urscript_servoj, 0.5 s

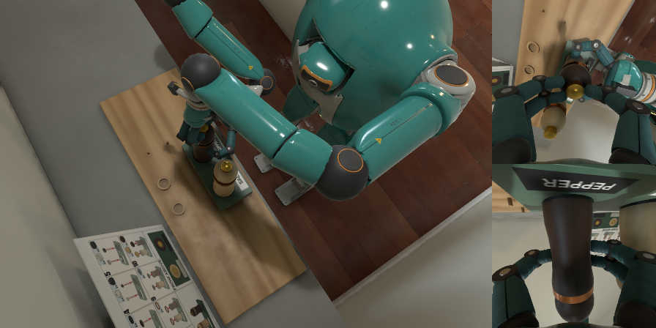R joints 95 34 -112 125 -8 -95 33, 476 -6 99, 93 24 -27, -25 97 1, 42, tips 0 -33 131, 12 27 130, -12 26 130. L joints 110 35 -78 87 -79 88 -84, 465 -13 186, 1 0 -100, -93 -35 -1, 25, tips 0 23 130, 12 -21 131, -12 -17 130. Torso joints 465. Base. Camera 647 326 1010, -25 -24 -94, -84 54 9
servoj([1.6537, 0.5868, -1.9505, 2.1896, -0.1342, -1.6631, 0.5799]) # right
rq_move(170) # right
set_thumb([0.000, -0.033, 0.131]) # right
set_index([0.012, 0.027, 0.130]) # right
set_middle([-0.012, 0.026, 0.130]) # right
servoj([1.9219, 0.6068, -1.3674, 1.5220, -1.3794, 1.5362, -1.4609]) # left
rq_move(205) # left
set_thumb([0.000, 0.023, 0.130]) # left
set_index([0.012, -0.021, 0.131]) # left
set_middle([-0.012, -0.017, 0.130]) # left
set_torso([0.465])
set_base([0.000, 0.000, 0.0000])

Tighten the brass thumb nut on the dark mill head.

servoj([1.6459, 0.5839, -1.9570, 2.1854, -0.1402, -1.6634, 0.5834]) # right
rq_move(201) # right
set_thumb([0.000, -0.021, 0.127]) # right
set_index([0.012, 0.017, 0.127]) # right
set_middle([-0.012, 0.017, 0.126]) # right
servoj([1.9565, 0.6179, -1.4261, 1.5289, -1.3448, 1.4927, -0.5869]) # left
rq_move(208) # left
set_thumb([0.000, 0.022, 0.130]) # left
set_index([0.012, -0.020, 0.131]) # left
set_middle([-0.012, -0.019, 0.130]) # left
set_torso([0.467])
